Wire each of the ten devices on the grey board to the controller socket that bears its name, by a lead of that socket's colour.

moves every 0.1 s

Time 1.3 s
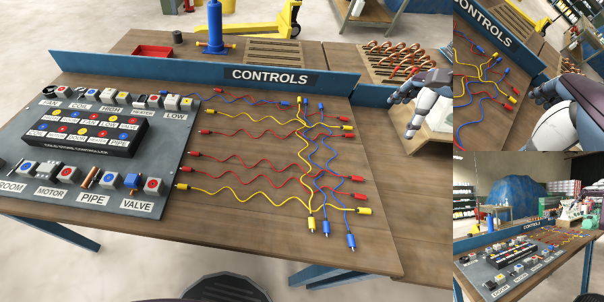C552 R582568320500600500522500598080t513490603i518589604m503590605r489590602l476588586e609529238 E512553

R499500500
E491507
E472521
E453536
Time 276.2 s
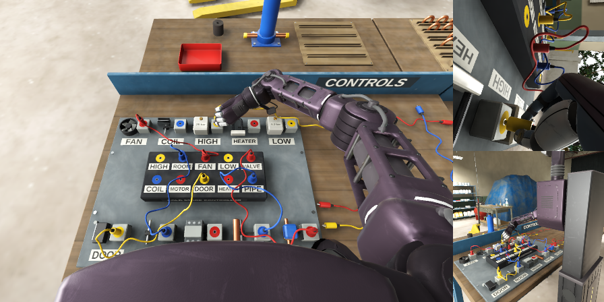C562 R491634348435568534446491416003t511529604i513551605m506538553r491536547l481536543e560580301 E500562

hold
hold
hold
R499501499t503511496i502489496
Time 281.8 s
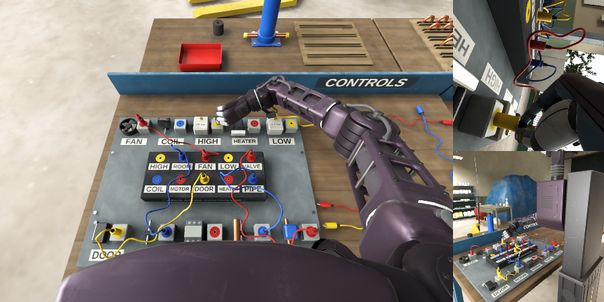C562 R490632347427556539446488416000t511530604i514547606m505537553r492536547l481535543e563583298 E500562

Rt500495500i499505500
Rt501489500i499513499m500500502r500499504l501498502
Rt501492501m500499506r500499503l500499502
Rt501494501i499507500m500500505r500498506l500498505
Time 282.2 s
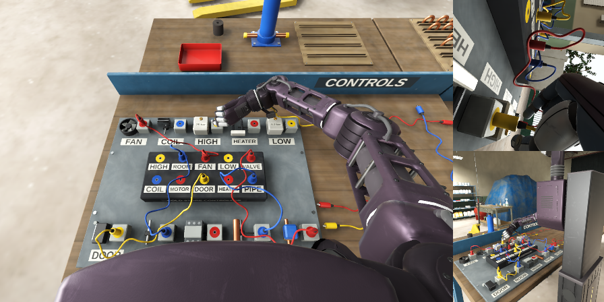C562 R490631347427556539446488416014t512521604i513559605m505537557r492535550l482534545e563583298 E500562

Ri500502500m500500505r500500503l500499503
R500498499m500500504r500500503
R505490497i500499500m500499503r500500502l501500501
R510481494m500500502l501500501
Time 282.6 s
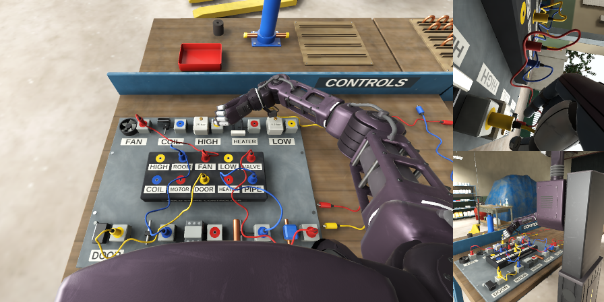C562 R491629347427556539446489416015t512520605i513560605m505536561r492534554l482533548e565583298 E500562

R515470493500501500500m500500501r500500502
R520462494500504500500l500500501
R531464496499515500500m500500501r500500501l500500502
R542473497497526500500r500499501
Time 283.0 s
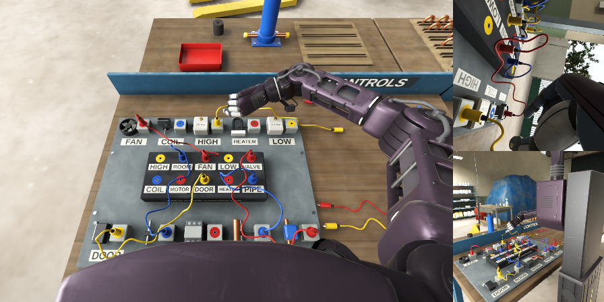C562 R503615345434557549434488426015t512520605i512559605m505536562r492534555l482533549e579575293 E500562

R544484498494533501500
R540492499493534502500
R536497500491535502500
R532498500491535502500
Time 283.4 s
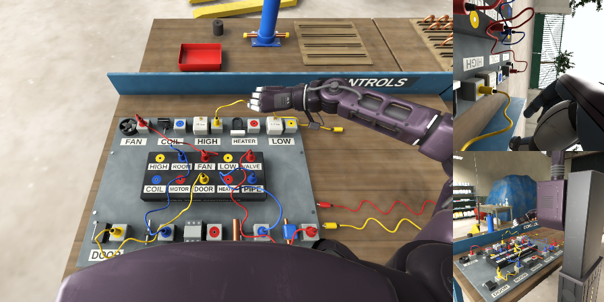C562 R520612346463563568407480468015t512520605i512559605m505536562r492534556l482533550e596569278 E500562

R528498501491534502500
R525498501491532502500
R524498502491533502500e503453507
R526498503490535501500
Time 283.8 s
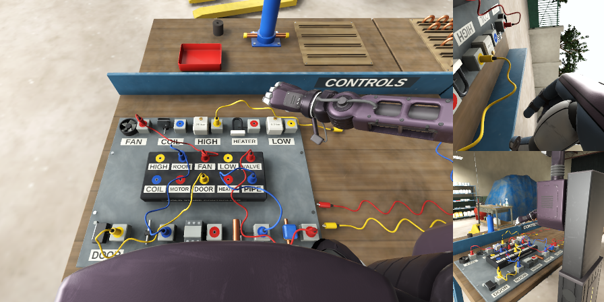C562 R532612346494571570404475516015t512520605i512559605m505536562r492534556l482533550e601553277 E500562

R528501502490536499500
R528500502491536499500e499488502
R527500502491535498500e500502500
R527501502491535497500e498506504
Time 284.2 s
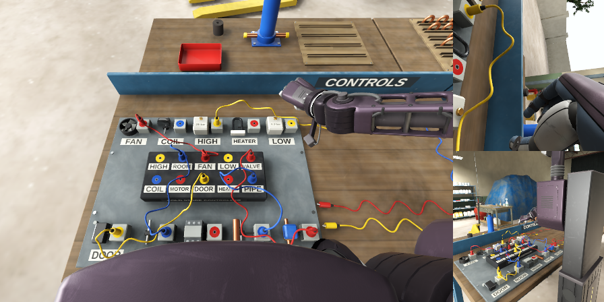C562 R545612347526580554425482563015t512520605i512559605m505536562r492534556l482533550e600546278 E500562

R527500503492536496500
R529501504492536495500
R531501505493536494500
R535502505494535493500
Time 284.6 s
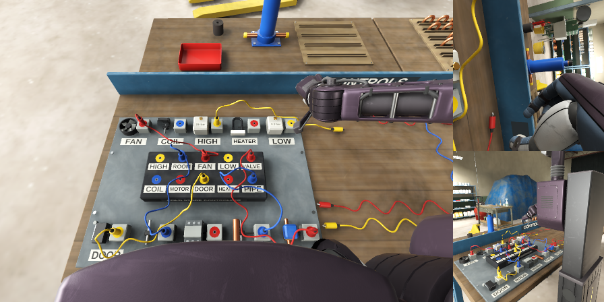C562 R559612347553581525465494594015t512520605i512559605m505536562r492534556l482533550e597546283 E500562

R535504505496529493500
R534505505497522493500e493500509
R527506503498513496500
R518506501
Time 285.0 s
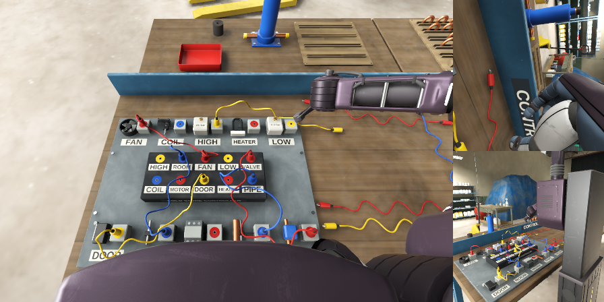C562 R572615348562578505492500600015t512520605i512559605m505536562r492534556l482533550e594547286 E500562

R509505500500501499500
hold
hold
hold
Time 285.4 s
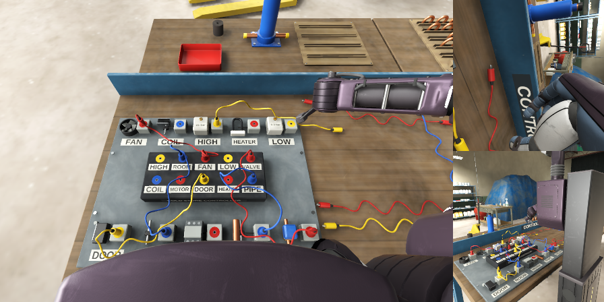C562 R574616348563577505492500600015t512520605i512559605m505536562r492534556l482533550e595548286 E500562

R506509499501501500500
R514519498501502500500
R523529497500504500500
R526535497500505500500
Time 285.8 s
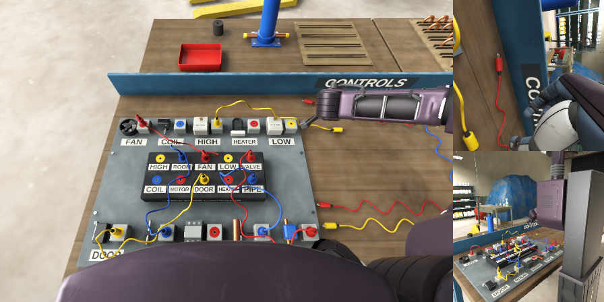C562 R581625348563578502496500600015t512520605i512559605m505536562r492534556l482533550e595551285 E500562

R526538498500506500500e499518499
R523538498501506500500e496517502
R516536499501504500500e494520503
R509532499500503500500e495523500
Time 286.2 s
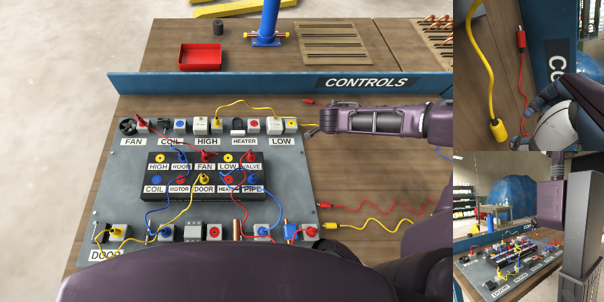C562 R590640347563578498503500600015t512520605i512559605m505536562r492534556l482533550e594559285 E500562

R505527499
R503520499
R501510499
hold
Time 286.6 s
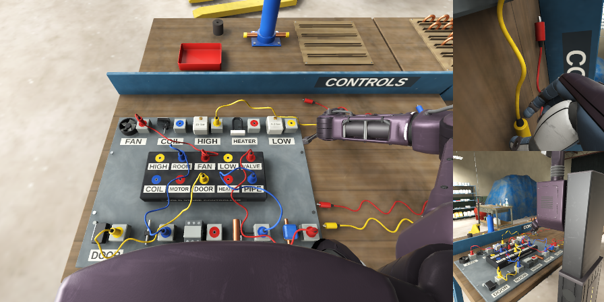C562 R591647347563578497504500600015t512520605i512559605m505536562r492534556l482533550e592565286 E500562

hold
Rt500505500i500495500
hold
Rt500505500i500495500
Rt500504500i500495500
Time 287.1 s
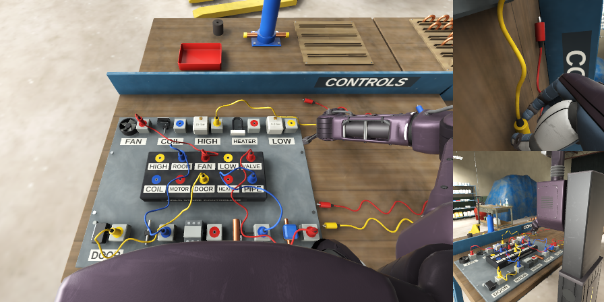C562 R591647347563578497504500600008t512524605i513555605m505536562r492534556l482533550e592565286 E500562

Rt500504500i500495500
Rt500504500i501495500
Rt500501499i500498499
Rt501506498i501494498m500500499r500500499l500500499
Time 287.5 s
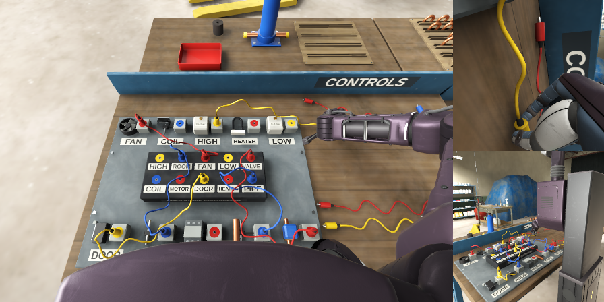C562 R591647347563578497504500600005t512526605i513552606m505536562r492534556l482533550e592565286 E500562

Rt501510496i501490496m500500497r500500497l500500498
Rt501513496i502488496
R499498500m500500497l501500498
R499491500t501511497m500500497r500500498l501501498
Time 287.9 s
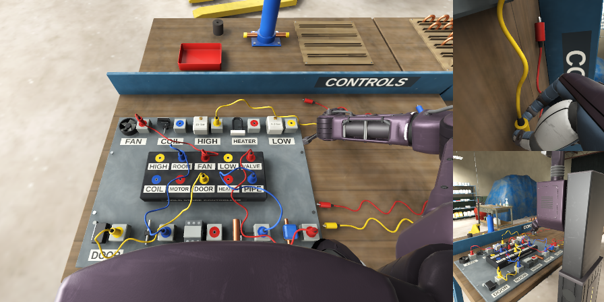C562 R591647347563578497504500600004t512527604i513551605m506536559r492533553l482533548e592565286 E500562

R498482499r500500498
R494475498m500500497r500500498l500500498
R490472496
R487475496m500500497r500500498l500500498
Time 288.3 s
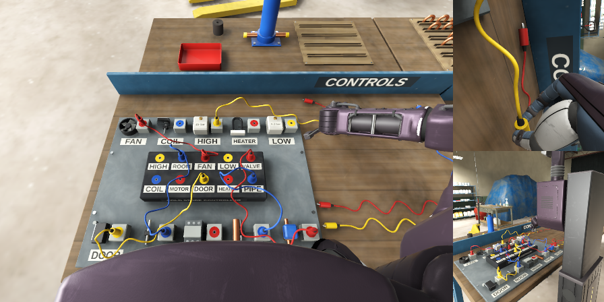C562 R589638346563578498504500600004t512527604i513551605m506537556r492533551l482533546e595560284 E500562

R489482497
R493490499
Rm500501498r500501498l500501498
R499499499
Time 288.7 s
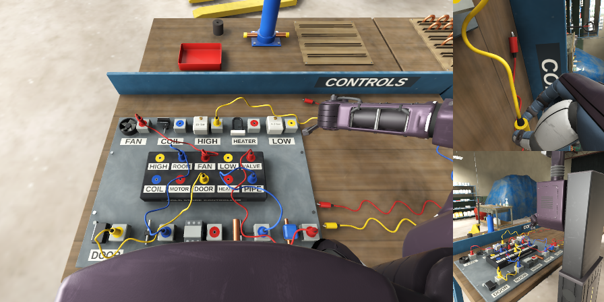C562 R586633346563578497504500600004t512527604i513551605m506537554r492534549l482534544e595558283 E500562

hold
R499498499
R496491499r499501499l500501500
R493481498e503487499
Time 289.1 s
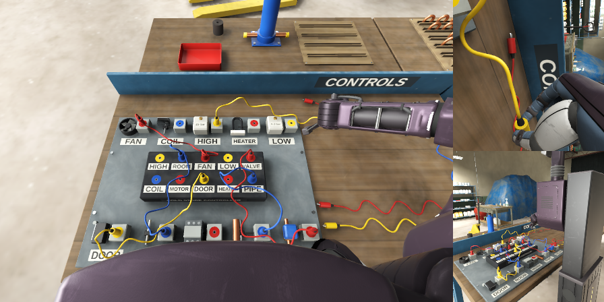C562 R585631345563578497504500600004t512527604i513551605m506538553r492535547l482535543e596558283 E500562

R488469497498498503500
R481460495496496506500
R469456492494494509500
R458457490492492512500
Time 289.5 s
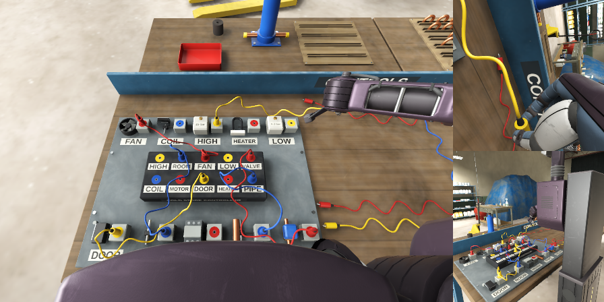C562 R576616343555583497497506600004t512527604i513551605m506538553r491535547l482535543e598550281 E500562

R446466488490489514500
R440477486489488516500e492484509
R434488485487487518500
R432495486486486520500
